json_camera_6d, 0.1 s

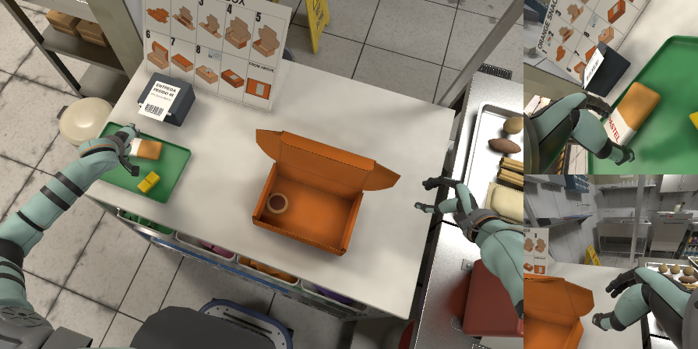R 335 42 783, -62 0 79, 50 -77 40, 40, tips 13 13 104, 18 65 106, 3 65 106. L -367 -78 1069, -16 28 95, -22 92 -31, 65, tips 13 0 104, 18 -78 105, 3 -78 105. Base. Camera 978, -2 -38 -93
{"right": {"position": [0.335, 0.042, 0.783], "rotation": [-0.603, -0.641, -0.475, 0.504, -0.768, 0.396], "gripper": 0.040, "thumb": [0.013, 0.013, 0.104], "index": [0.018, 0.065, 0.106], "middle": [0.003, 0.065, 0.106]}, "left": {"position": [-0.367, -0.078, 1.069], "rotation": [0.962, 0.260, 0.085, -0.222, 0.923, -0.314], "gripper": 0.065, "thumb": [0.013, 0.000, 0.104], "index": [0.018, -0.078, 0.105], "middle": [0.003, -0.078, 0.105]}, "base": [0.000, 0.000, 0.000]}

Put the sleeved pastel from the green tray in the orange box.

{"right": {"position": [0.335, 0.042, 0.783], "rotation": [-0.603, -0.641, -0.475, 0.504, -0.767, 0.396], "gripper": 0.039, "thumb": [0.013, 0.013, 0.104], "index": [0.018, 0.065, 0.106], "middle": [0.003, 0.065, 0.106]}, "left": {"position": [-0.366, -0.076, 1.074], "rotation": [0.962, 0.260, 0.085, -0.221, 0.923, -0.315], "gripper": 0.065, "thumb": [0.013, 0.000, 0.104], "index": [0.018, -0.078, 0.106], "middle": [0.003, -0.078, 0.105]}, "base": [0.000, 0.000, 0.000]}
